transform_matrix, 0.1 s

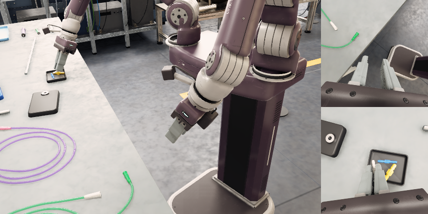R 413 -565 53, 49 0 -87, -1 -100 0, 8. L 444 187 138, 12 -49 -87, -98 -22 -1, 30. Base. Camera 839 616 570, -54 -66 -53, -76 65 -4
right matrix: 0.871 -0.006 0.492 0.413 -0.004 -1.000 -0.005 -0.565 0.492 0.002 -0.871 0.053; gripper: 0.008
left matrix: 0.184 -0.976 0.119 0.444 -0.846 -0.219 -0.486 0.187 0.500 -0.011 -0.866 0.138; gripper: 0.030
base: 0.000 0.000 0.000

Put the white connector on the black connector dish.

right matrix: 0.871 -0.005 0.492 0.412 -0.004 -1.000 -0.004 -0.564 0.492 0.002 -0.871 0.053; gripper: 0.000
left matrix: 0.182 -0.976 0.116 0.444 -0.847 -0.216 -0.486 0.187 0.500 -0.010 -0.866 0.138
